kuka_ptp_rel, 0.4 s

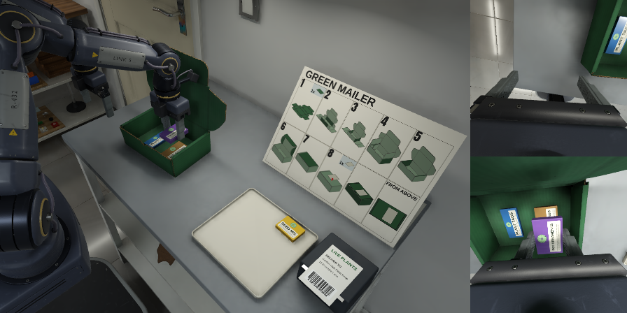R joints -57 66 -68 85 42 67 -17, 509 -65 95, 0 -1 -100, 9 -100 1, 48. L joints -5 22 5 112 -28 54 34, 407 182 112, 0 0 -100, 10 -99 0, 110. Torso joints 472. Base. Camera 89 -736 711, 52 52 -68, 71 -70 1

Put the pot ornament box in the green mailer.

R: PTP_REL {A1 2.59, A2 4.60, A3 4.00, A4 1.87, A5 4.15, A6 -6.65, A7 -2.23}
R: GRIP(38.2)
L: PTP_REL {A1 0.00, A2 -0.06, A3 0.00, A4 0.09, A5 -0.02, A6 -0.05, A7 0.03}
